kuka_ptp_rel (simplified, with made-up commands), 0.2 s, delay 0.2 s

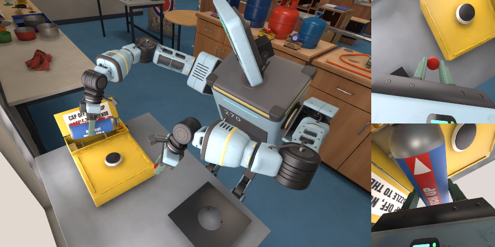R joints -31 127 57 79 107 -61 -141, 648 -402 165, 36 11 -92, 29 93 23, 65. L joints 135 12 -98 90 -91 63 34, 561 -63 164, 31 -31 -90, -72 -69 -2, 29. Torso joints 362. Base. Camera 860 307 792, -57 -49 -66, -70 71 8

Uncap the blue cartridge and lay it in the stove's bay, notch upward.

R: PTP_REL {A1 -1.19, A2 0.07, A3 -1.86, A4 0.16, A5 -1.67, A6 1.28, A7 -2.32}
R: GRIP(55.3)
L: PTP_REL {A1 -2.93, A2 -0.48, A3 -1.59, A4 -1.22, A5 -0.69, A6 -1.36, A7 -2.94}
L: GRIP(0.6)
